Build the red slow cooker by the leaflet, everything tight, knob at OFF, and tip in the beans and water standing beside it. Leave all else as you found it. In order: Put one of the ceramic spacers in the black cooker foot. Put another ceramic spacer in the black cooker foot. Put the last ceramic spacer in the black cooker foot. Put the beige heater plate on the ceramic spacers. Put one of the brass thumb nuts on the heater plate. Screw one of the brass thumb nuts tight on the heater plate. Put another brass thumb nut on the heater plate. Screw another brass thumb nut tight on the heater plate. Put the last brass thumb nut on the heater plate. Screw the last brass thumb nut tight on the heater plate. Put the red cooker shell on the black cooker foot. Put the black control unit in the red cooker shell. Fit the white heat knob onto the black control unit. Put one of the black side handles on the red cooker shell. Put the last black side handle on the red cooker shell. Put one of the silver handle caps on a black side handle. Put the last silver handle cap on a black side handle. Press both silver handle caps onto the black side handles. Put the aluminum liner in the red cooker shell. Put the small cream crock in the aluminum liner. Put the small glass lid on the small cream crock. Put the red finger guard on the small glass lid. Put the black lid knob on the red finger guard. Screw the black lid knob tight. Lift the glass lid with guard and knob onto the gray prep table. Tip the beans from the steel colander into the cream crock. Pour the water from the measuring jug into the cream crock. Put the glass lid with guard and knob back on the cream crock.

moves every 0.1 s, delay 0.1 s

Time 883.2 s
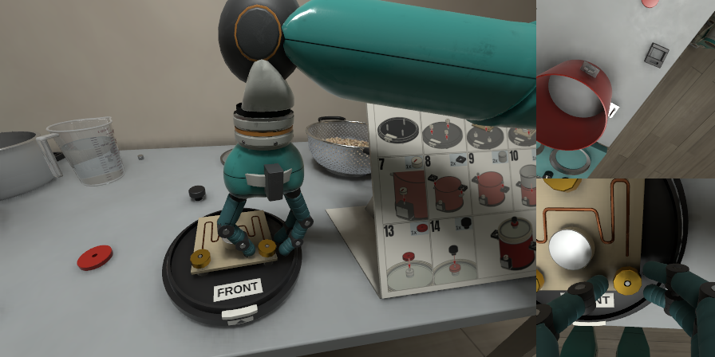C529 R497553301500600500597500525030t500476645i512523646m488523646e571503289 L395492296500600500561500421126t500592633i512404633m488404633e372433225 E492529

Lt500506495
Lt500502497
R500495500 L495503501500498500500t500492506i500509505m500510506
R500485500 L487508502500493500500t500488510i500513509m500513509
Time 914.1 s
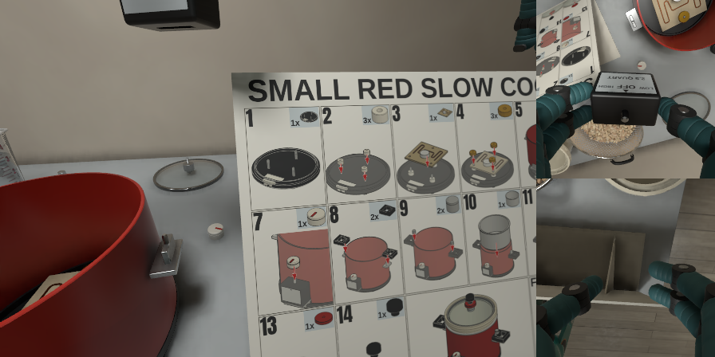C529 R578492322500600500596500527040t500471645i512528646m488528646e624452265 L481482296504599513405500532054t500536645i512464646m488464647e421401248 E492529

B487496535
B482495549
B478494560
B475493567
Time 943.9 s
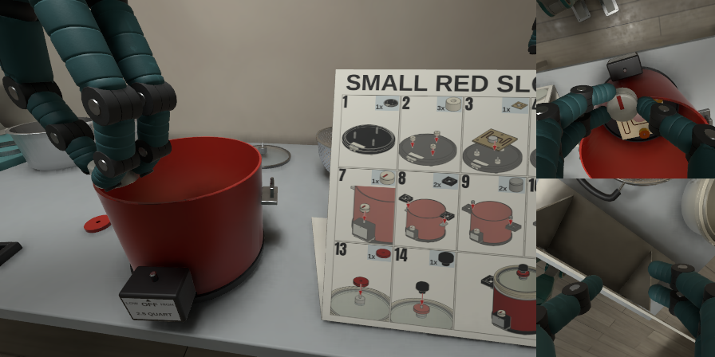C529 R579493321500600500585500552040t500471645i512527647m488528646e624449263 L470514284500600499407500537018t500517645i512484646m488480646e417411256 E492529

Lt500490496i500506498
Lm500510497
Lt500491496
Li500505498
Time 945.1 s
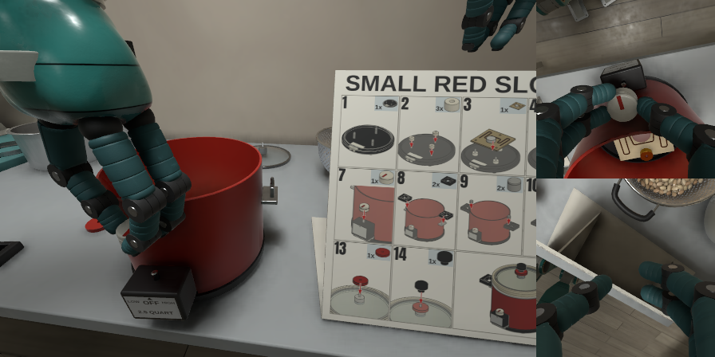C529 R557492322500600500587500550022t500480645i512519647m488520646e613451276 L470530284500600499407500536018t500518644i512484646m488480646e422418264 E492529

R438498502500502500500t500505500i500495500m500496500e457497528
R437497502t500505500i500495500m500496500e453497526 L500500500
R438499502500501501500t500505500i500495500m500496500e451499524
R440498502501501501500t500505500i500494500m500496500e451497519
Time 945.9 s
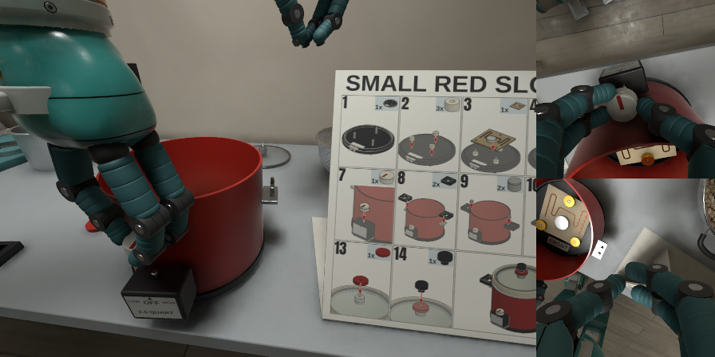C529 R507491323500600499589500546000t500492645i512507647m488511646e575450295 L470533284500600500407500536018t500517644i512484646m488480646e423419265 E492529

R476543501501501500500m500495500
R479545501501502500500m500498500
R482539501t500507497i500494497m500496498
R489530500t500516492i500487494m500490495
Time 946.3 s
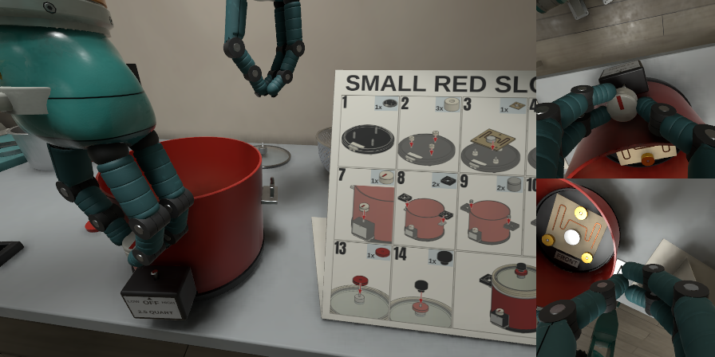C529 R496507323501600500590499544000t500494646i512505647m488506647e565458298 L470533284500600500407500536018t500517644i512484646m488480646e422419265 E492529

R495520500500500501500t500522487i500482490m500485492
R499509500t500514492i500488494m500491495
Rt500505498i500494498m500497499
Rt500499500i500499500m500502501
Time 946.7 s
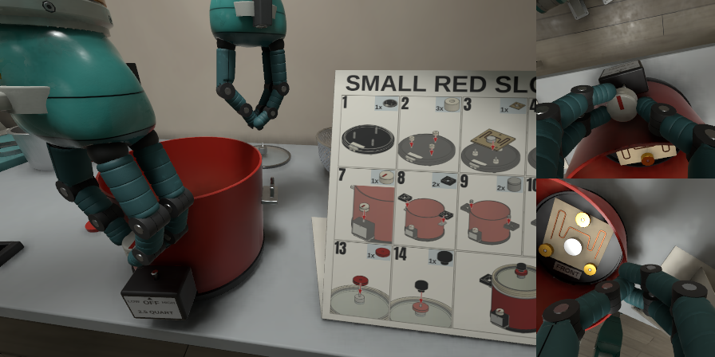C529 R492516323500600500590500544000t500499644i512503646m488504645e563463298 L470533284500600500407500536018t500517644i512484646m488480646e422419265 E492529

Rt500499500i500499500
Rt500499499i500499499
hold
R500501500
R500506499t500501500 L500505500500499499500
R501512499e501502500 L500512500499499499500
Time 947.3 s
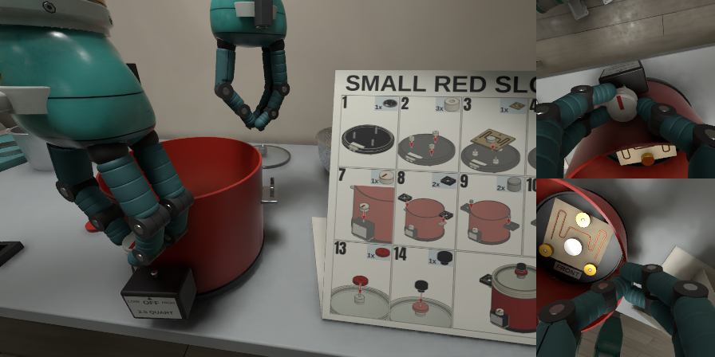C529 R492516323500600500590500544000t500496644i512503646m488506646e563463298 L470533284500600500407500536018t500517644i512484646m488480646e422419265 E492529

R501515499m500499500 L500515501498499498500
R501513499 L500514502499499498500
R500511499 L500511501
R500508500 L500507500
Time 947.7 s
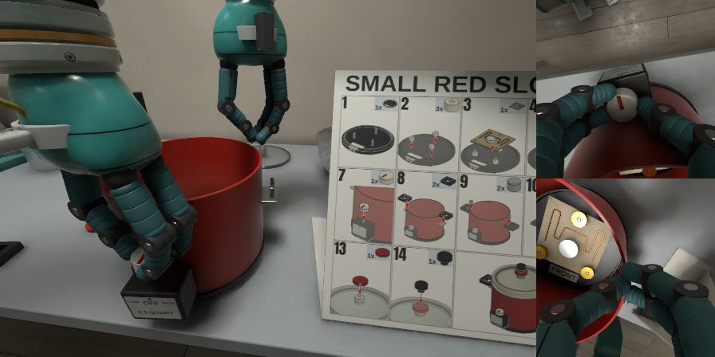C529 R493522323500600500590500544000t500496644i512504646m488505646e564466298 L470539284503600498406504535018t500517644i512484646m488480646e423424268 E492529

R500505500 L500505500
R500503500 L500505500
L500506500
R500501500t500503498i500497499m500498499 L500506500
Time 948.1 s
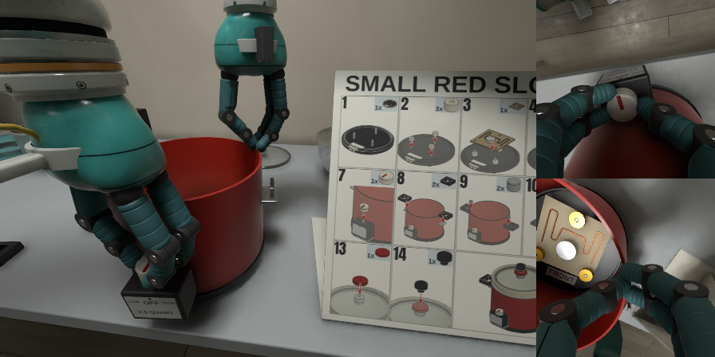C529 R493524323500600500590500544000t500496644i512504646m488505646e564466298 L470541284503600498406503534018t500517644i512484646m488481646e423425269 E492529

Rt500514492i500489495m500490495 L500504500
Rt500524485i500481490m500482490
Rt500525483i500479488m500481489
Rt500524484i500478488
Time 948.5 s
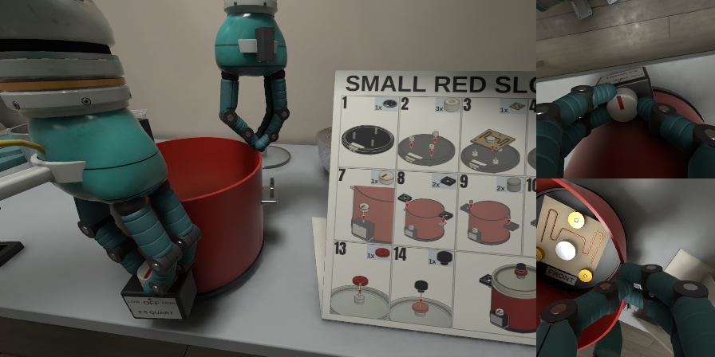C529 R493524323500600500590500544000t500499643i512503646m488503645e564466298 L470543284503600498406504534018t500517644i512484646m488481646e424426270 E492529

Lt500488496i500507498m500512496
Lt500495498i500503499m500505498
Lt500501500i500499500m500499500
Lt500502500i500498500m500498500
Lt500503500i500497500m500497500
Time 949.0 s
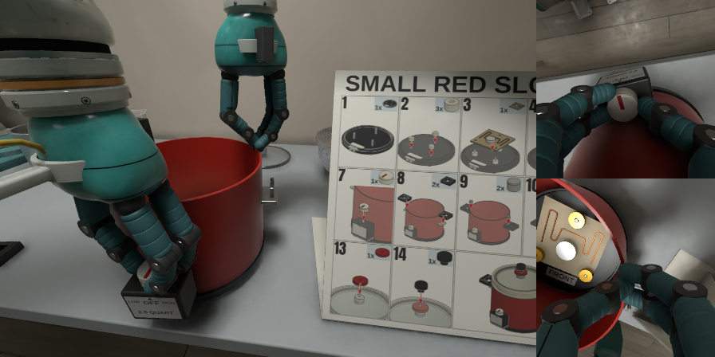C529 R493524323500600500590500544000t500499643i512503646m488503645e564466298 L470543284503600498406504534020t500519645i512483646m488480646e424426270 E492529

Lt500503500i500496500m500496500
Lt500505500i500494500m500496500
Li500495500m500498500
Li500496500
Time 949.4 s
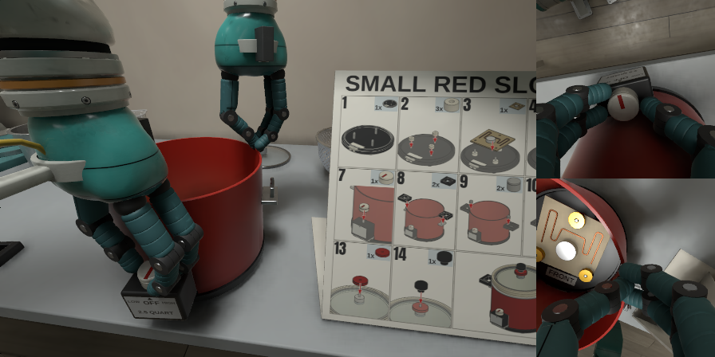C529 R493524323500600500590500544000t500499643i512503646m488503645e564466298 L470543284503600498406504534028t500523645i512479646m488476646e424426270 E492529

hold
hold
hold
L500492500t500501500
L501484500499499500500t500497500i500504500m500504500
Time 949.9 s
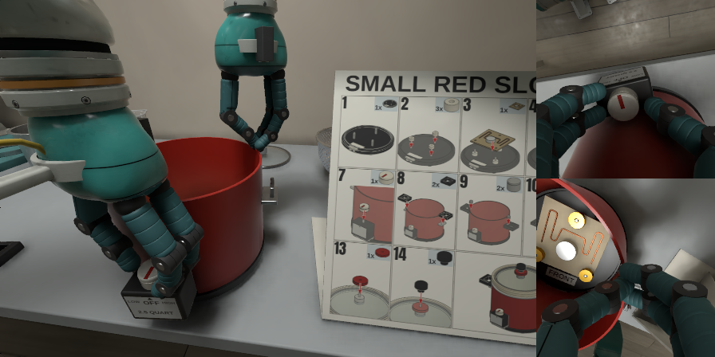C529 R493524323500600500590500544000t500499643i512503646m488503645e564466298 L470542284503600498406503534033t500525645i512475646m488475646e423425269 E492529

L507485499500495501500
L512493498501492502500i500504500m500504500
L513500498501491502500t500497500i500504500m500504500
L510504498501493502500t500497500
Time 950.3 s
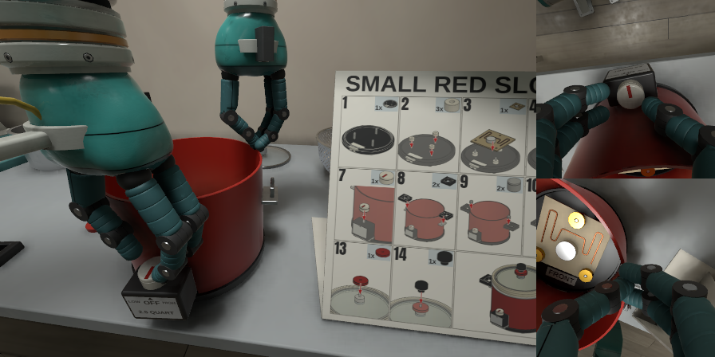C529 R493524323500600500590500544000t500499643i512503646m488503645e564466298 L473538283502600499404502528027t500523645i512479646m488479646e426422268 E492529

L505506499500496501500t500495499i500504499m500504499
L502506500t500499501i500501500m500501500
L500506500t500494499i500505499m500505499
L500506500t500486494i500512496m500512496
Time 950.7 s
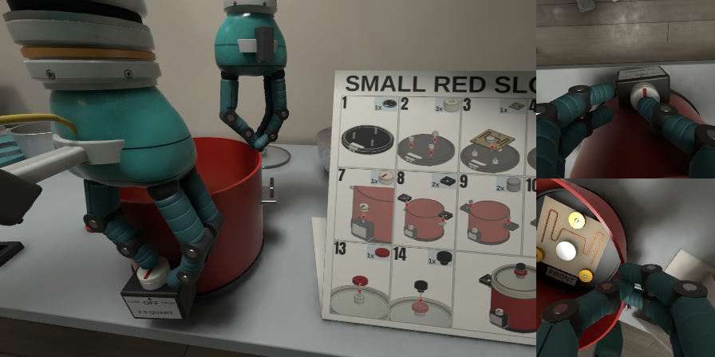C529 R493524323500600500590500544000t500499643i512503646m488503645e564466298 L475540283500600499402501522019t500519644i512482646m488482646e431423269 E492529

L500507500t500481492i500515495m500516495
L501508500t500505503i500496502m500496502
L501506500t500514507
Lt500518508
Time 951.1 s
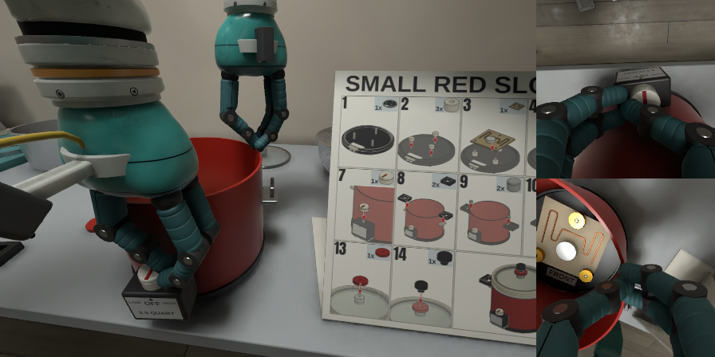C529 R493524323500600500590500544000t500499643i512503646m488503645e564466298 L475542283500600499402501522000t500504639i512493643m488493643e432424270 E492529

L497503500t500519507m500495501
Lt500518506i500498500
L496505500t500520506
L496507500t500520506
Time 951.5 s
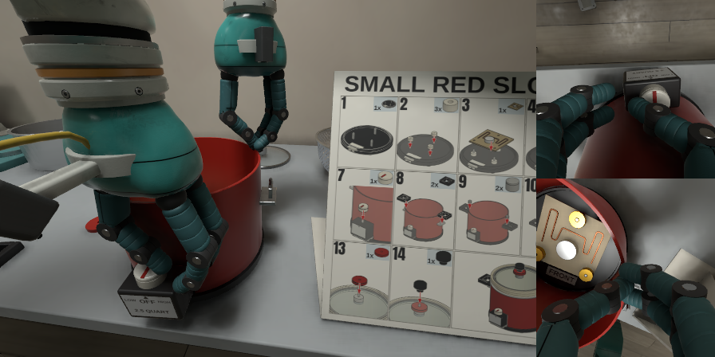C529 R493524323500600500590500544000t500499643i512503646m488502644e564466298 L476541283501600500402501522012t500512643i512483647m488482647e432424270 E492529

L496509500t500521505
L495510501t500522506
Lt500523506
Lt500523506
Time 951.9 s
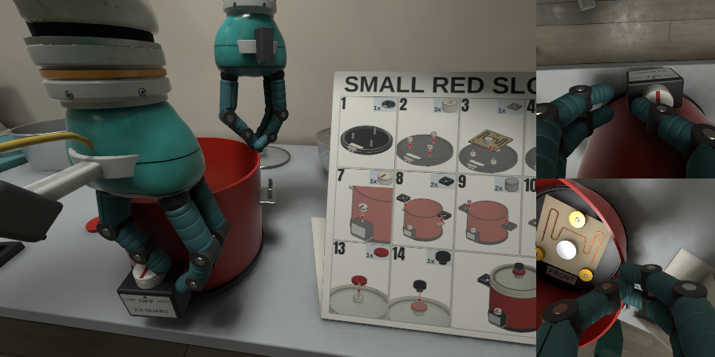C529 R493524323499600500590500544000t500499643i512503646m488502644e564467298 L477541283500600500402501522015t500514643i512482647m488482647e432424271 E492529

Lt500524506
R500499501 L494508500t500524506
R500491501 L494499500t500525506
R500479502 L494487501t500525506
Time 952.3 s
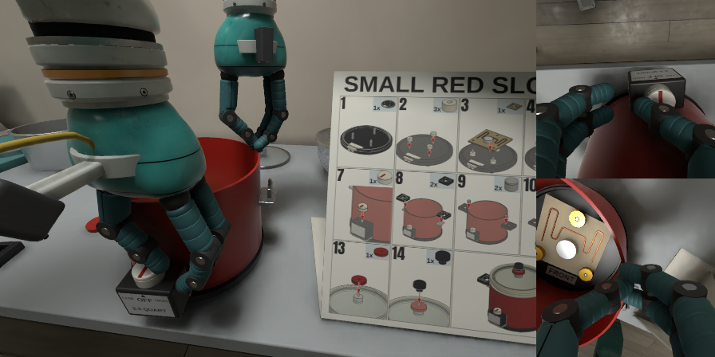C529 R493524323500600500590500544000t500499643i512503646m488502644e564466298 L477541283500600500402500522017t500516644i512482647m488482647e432423270 E492529

R504462502t500510492i500491493m500493495 L495471502
R510453500t500488501i500512500m500512501 L498459500500502499500t500508500i500495500m500495500
R518447499t500477503i500526502m500518502 L499460499500510500500t500499497i500487500m500487500
R525447499t500472504m500520502 L496468501500520500500t500502496i500479500m500479500
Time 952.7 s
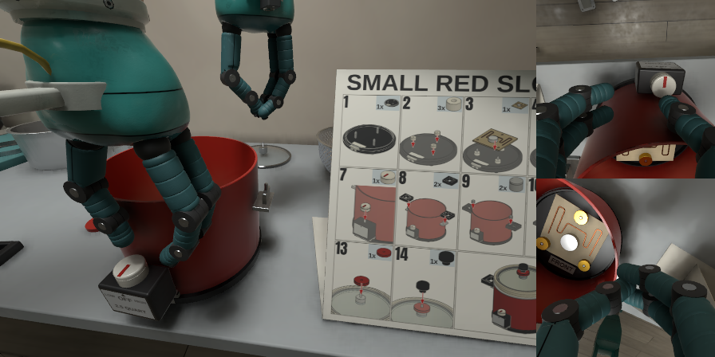C529 R495510323500600501590500544000t500499641i512502644m488504644e566459298 L475530283501600500403501523042t500540649i512481647m488481647e427417265 E492529

R534457500t500478503i500519502m500518502e527476493 L485478505499532500500
R543470500e536483490 L473484508499541499500t500503499
R553485499e545493487 L465489510500548499500
R559494499 L462492511500552499500
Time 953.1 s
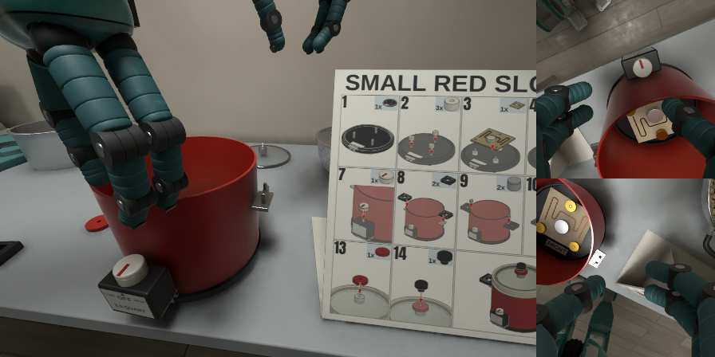C529 R509491323500600501590500544037t500472645i512526647m488526646e577450295 L469519285500600499421501561062t500541646i512462647m488462647e414417260 E492529

R562502498 L461497511500554500500e463516486
R562501499 L460499512500554500500e467515485
R560500499 L460500511500553500500e470514484
R560501499 L461501510500552500500e472515484
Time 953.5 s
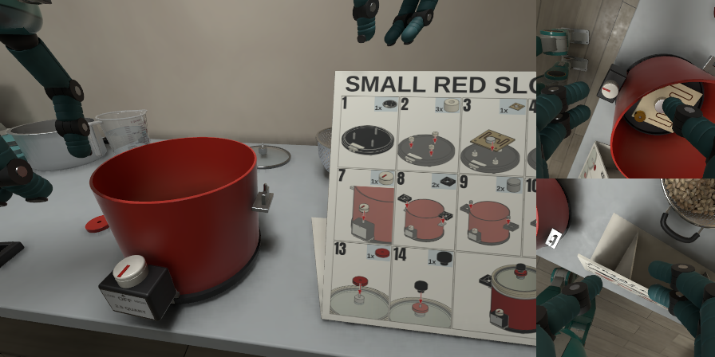C529 R538490322500600501590500544040t500471646i512528647m488528647e604450283 L449517290501600499496501600064t500542646i512461647m488461647e393425251 E492529

R560500499 L462501511501550499500e476514484
R560501499 L463503511500547500500
R556503499 L468507510500547500500
R550505499 L473513508500549500500
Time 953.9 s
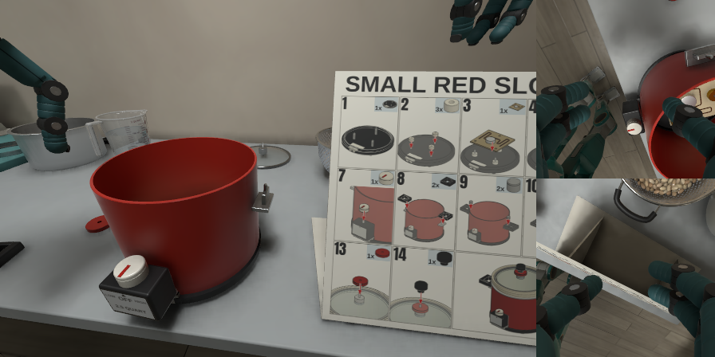C529 R561490322500600501590500544040t500471646i512528647m488528647e616450273 L435517294501600499556500583064t500542646i512461647m488461647e386430246 E492529

R538505500 L472520508501550499500e489514495
R525505500 L469524509501549499500
R513503500 L468526509501550500500
L468526509501552500500
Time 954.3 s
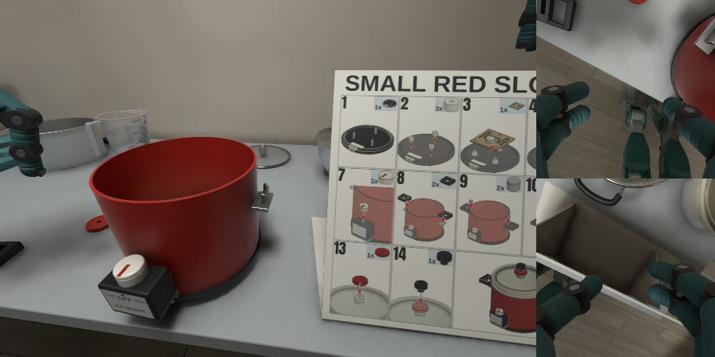C529 R578492322500600500590500544040t500471646i512528647m488528647e624450264 L422525298501600499597499525064t500542646i512461647m488461647e380436244 E492529

L468527510501555499500
L468527509500554499500e494515499
L468526509501554500500
L468526510501555500500
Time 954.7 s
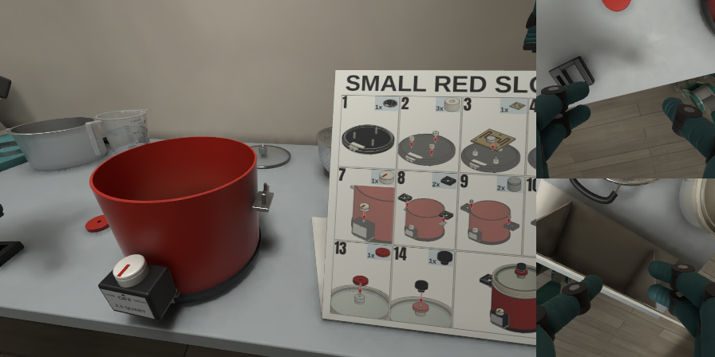C529 R579492322500600500590500544040t500471646i512528647m488528647e624449264 L406537302501600499581499442064t500542646i512461647m488461647e377446243 E492529

L468527509501554500500
L470526509501552499500
L478523506501538499500e500513504
L488520503501521500500
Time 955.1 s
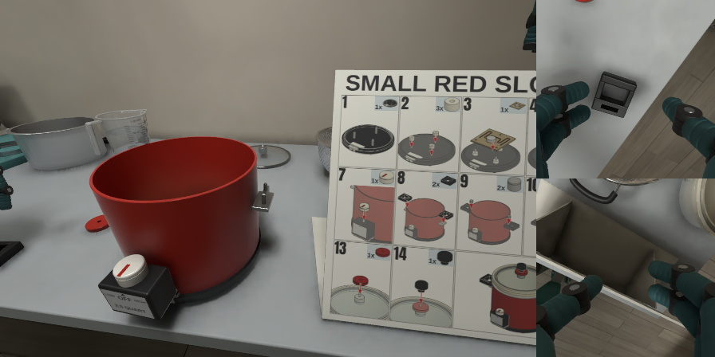C529 R579492322500600500590500544040t500471646i512528647m488528647e624449264 L394547305501600499526499403064t500542646i512461647m488461647e375452243 E492529

L496512502501509501500
L499505500
L500500500500500500500
hold
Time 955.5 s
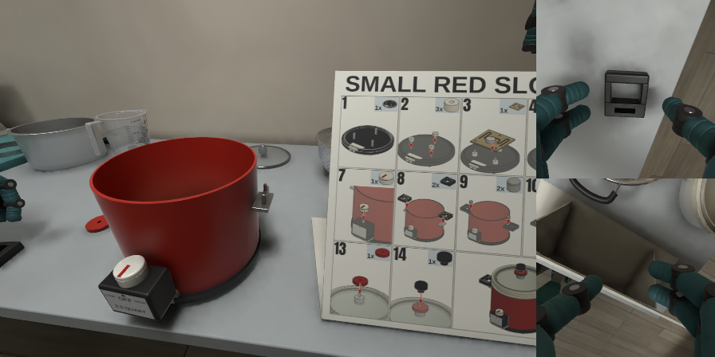C529 R579492322500600500590500544040t500471646i512528647m488528647e624450264 L391553306500600500506500400064t500542646i512461647m488461647e376455245 E492529

L500500500
hold
L498506500
L496513499500501500500
L496518498
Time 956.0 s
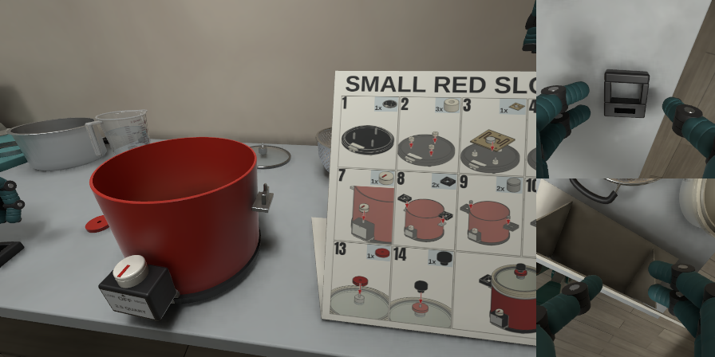C529 R579492322500600500590500544040t500471646i512528647m488528647e624450264 L391555306500600499506499400064t500542646i512461647m488461647e376456245 E492529

L498519499
L499518499
L499515500501500501500
L500510500
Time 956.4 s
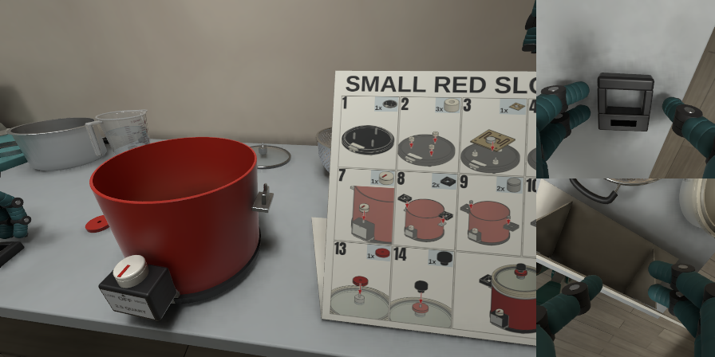C529 R579492322500600500590500544040t500471646i512528647m488528647e624450264 L390563305500600500505500400064t500542646i512461647m488461647e376461247 E492529

L500506500
hold
Lm500499500
Li500499500
Lt500499499m500498500
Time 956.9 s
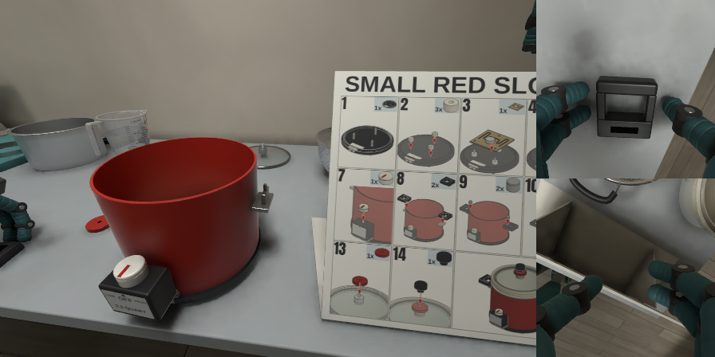C529 R579492322500600500590500544040t500471646i512528647m488528647e624450264 L390564306500600501505501400063t500541645i512460646m488461646e376461247 E492529

hold
L500500499
L500499499t500497500i500503500m500503500
R500500500 Lt500495500i500505500m500505500
hold
L500499500t500495500i500505500m500505500
Lt500499500i500501500m500501500
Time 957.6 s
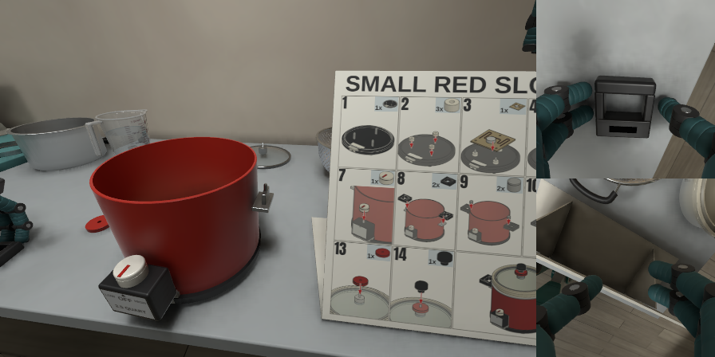C529 R579492322500600500590500544040t500471646i512528647m488528647e624450263 L390564305500600500505500400056t500537645i512464646m488464646e376461247 E492529

Lt500493499i500505499m500505499
Lt500498500i500502500m500502500
Lt500491499i500507499m500507499
Lt500484496i500513498m500513498
Lt500482495i500514497m500514497
Lt500485496i500512498m500512498
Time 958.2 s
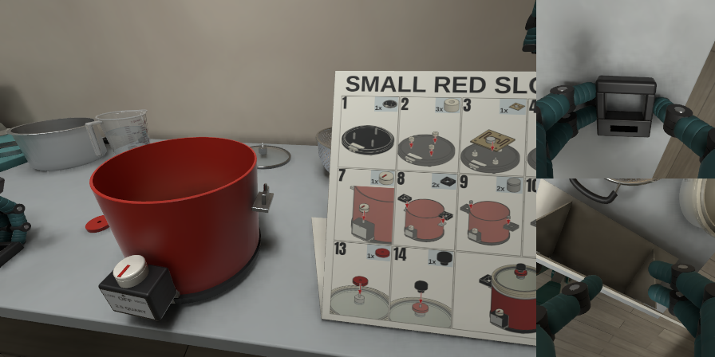C529 R579492322500600500590500544040t500471646i512528647m488528647e624450263 L390564305500600500505500400045t500531645i512469646m488469646e376461247 E492529

Lt500490498i500509499m500509499
Lt500493499i500506499m500506499
Lt500495500i500505500m500505500
Lt500496500i500503500m500504500
L500499500t500497500i500502500m500502500
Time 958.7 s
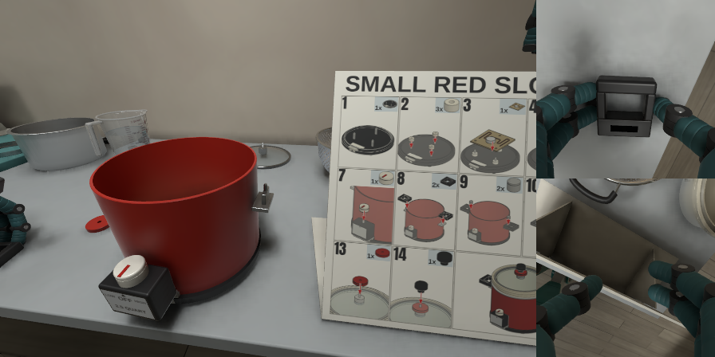C529 R579492322500600500590500544040t500471646i512528647m488528647e624450263 L390564305500600500505500400046t500532646i512468647m488469647e376461247 E492529

L500492500t500498500
L501483500i500501500m500501500
L504474501500494500500
L509469502499485500500t500498500
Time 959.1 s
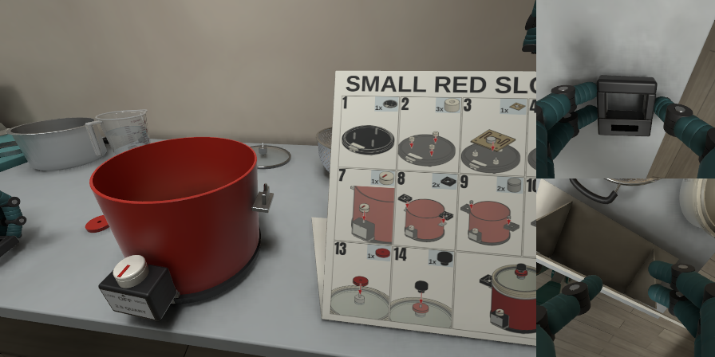C529 R579492322500600500590500544040t500471646i512528647m488528647e624450263 L390559305500600500506500400047t500533646i512468647m488468647e376459246 E492529

L516469504499471500500
L521473504500458500500e505482503
L524476505500451500500t500499499e508481506
L526477505499450499500
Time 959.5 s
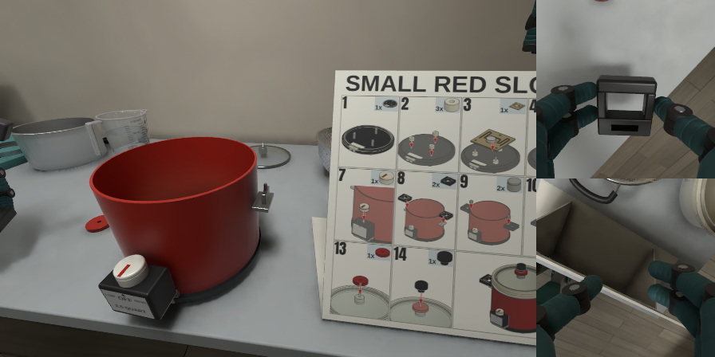C529 R579492322500600500590500544040t500471646i512528647m488528647e624450264 L399545307500600500560500420048t500533646i512468647m488468647e377450246 E492529

L527475506499450499500
L526477506499450500500
L525476506499450500500t500496499m500502499
L526477505499450500500t500495499i500502499m500503499e512483508
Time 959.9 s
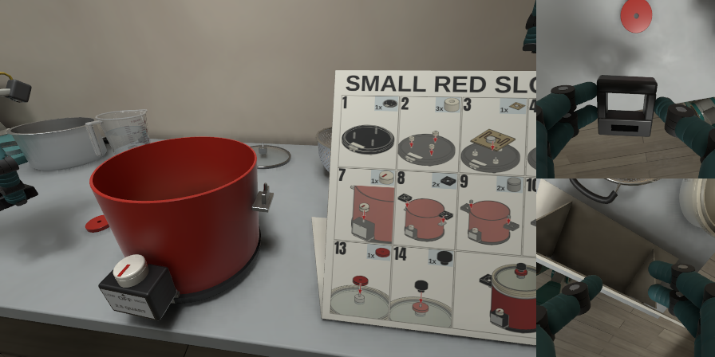C529 R579492322500600500590500544040t500471646i512528647m488528647e624450264 L408536310501600500596499472048t500533645i512468647m488468647e380445248 E492529

L526476505499449500500i500503499e514481508
L526476506499450500500
L527477507500450500500t500495500i500504500m500504500
L528481506499450500500
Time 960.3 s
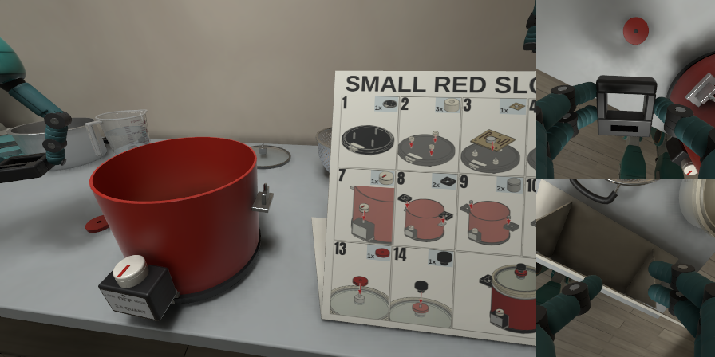C529 R579492322500600500590500544040t500471646i512528647m488528647e624450264 L421525313501600500586499552047t500532645i512468646m488468647e387437252 E492529

L529482506499449500500t500495499e520483511
L530483507499449500500t500496499i500503499m500503499
L528490506499453500500t500497499i500502499m500502499
L524498505499458500500t500498500
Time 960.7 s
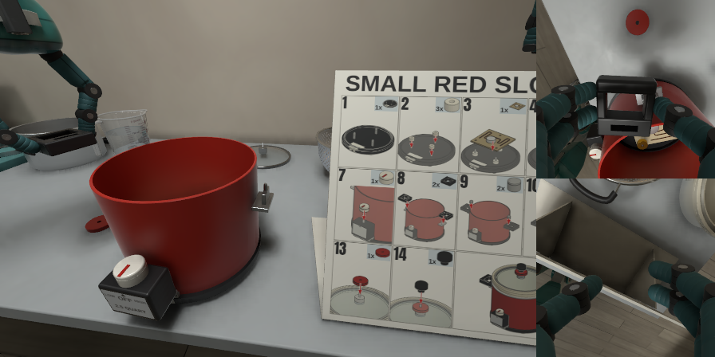C529 R579492322500600500590500544040t500471646i512528647m488528647e624450264 L432518315501600500537499593047t500532645i512468647m488468647e394432256 E492529

L515507504500474500500t500498500i500501500
L507513502i500502500m500502500
L502511500500498500500t500497499
hold
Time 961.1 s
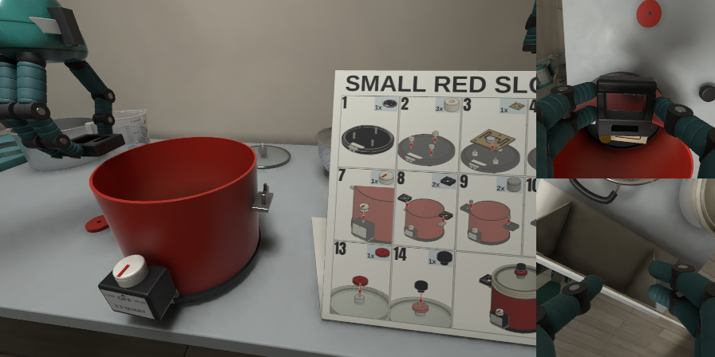C529 R579492322500600500590500544040t500471646i512528647m488528647e624450264 L438522316501600500507500600047t500533646i512468647m488468646e399431260 E492529

hold
L500500500
Lt500496500i500503500m500503500
L495500499501500501500m500504499
L490500498502499501500
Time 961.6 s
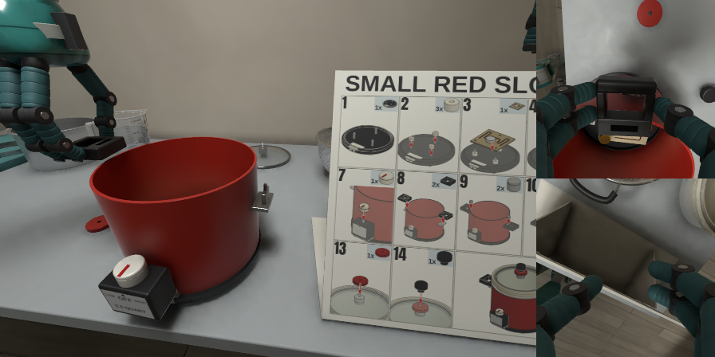C529 R579492322500600500590500544040t500471646i512528647m488528647e624450264 L438522316501600500506500600047t500532645i512468647m488468647e399432260 E492529

L491500498502499501500t500497499m500503499
Li500502499m500502500
Lt500498499m500501500
Lt500498500i500501500
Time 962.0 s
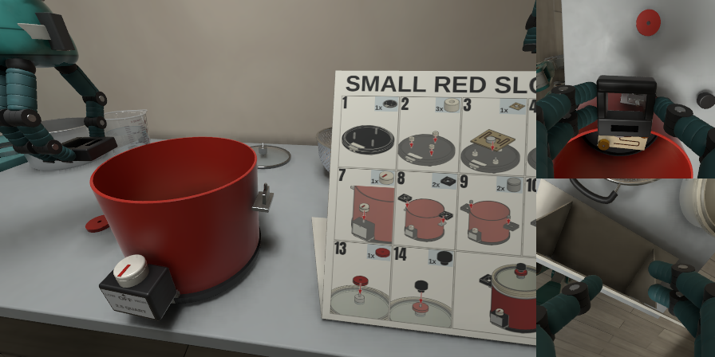C529 R579492322500600500590500544040t500471646i512528647m488528647e624450264 L435522316500600503505497600047t500532645i512468647m488469646e397431259 E492529

L500500501t500497500i500502500m500502500
L499499504500499500500t500495499i500503499m500504499
L498499508499498500500i500504499
L498500510t500497500i500503500m500503500
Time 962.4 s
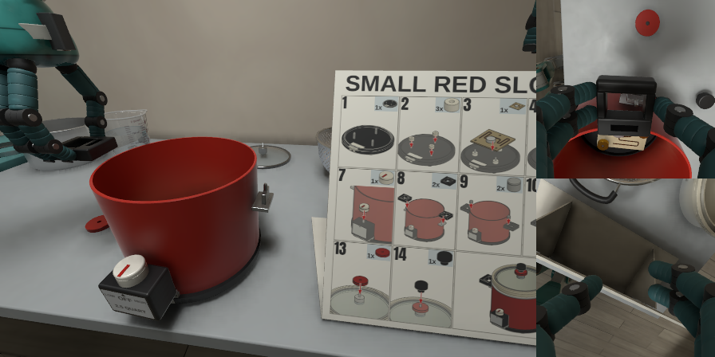C529 R579492322500600500590500544040t500471646i512528647m488528647e624450264 L435522316500600503505497600047t500532646i512468647m488468647e398431259 E492529

L499500510499499500500i500502500m500502500
L500500506
Lt500498500m500502500
L499500500i500501500
